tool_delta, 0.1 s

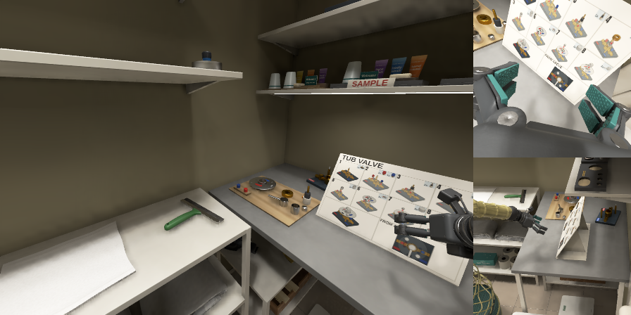R 493 333 380, 31 61 73, 92 0 -38, 112. Base. Head 35 19. Camera 514, 0 33 95, 100 0 0

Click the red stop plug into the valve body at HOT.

R500500499500500500500 B500500532
